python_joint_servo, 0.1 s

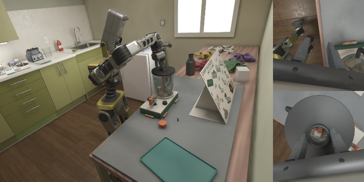R joints 125 20 -97 95 -67 82 46, 426 -10 1212, 21 12 -97, 48 -88 0, 49. L joints 117 56 -98 122 -70 94 -61, 351 204 1128, 0 0 -100, 80 -60 0, 39. Torso joints 475. Base. Camera 620 -995 1589, -34 82 -47, 94 32 -12
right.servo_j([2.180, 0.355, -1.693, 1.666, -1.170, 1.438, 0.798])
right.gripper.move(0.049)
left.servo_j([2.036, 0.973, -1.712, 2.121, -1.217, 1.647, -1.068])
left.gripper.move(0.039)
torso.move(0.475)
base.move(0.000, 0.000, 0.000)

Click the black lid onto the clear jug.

right.servo_j([2.178, 0.359, -1.694, 1.677, -1.172, 1.434, 0.803])
right.gripper.move(0.039)
